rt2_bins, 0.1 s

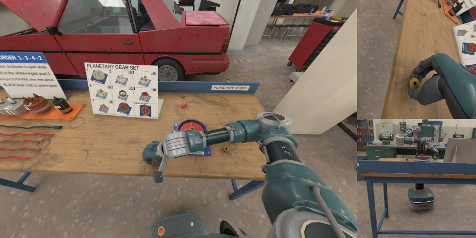R 359 56 861, 0 0 -100, 50 87 0, 18, tips 15 29 124, 24 63 126, 6 62 125, -10 40 63, -21 39 56. Base. Head -9 48. Camera 131 -16 1389, 66 -11 -74, -16 -99 0

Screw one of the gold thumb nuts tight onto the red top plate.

0 128 128 132 128 128 128 246 128 128 128 128 128 128 128 128 128 128 128 128 128 128 128 128 128 128 128 128
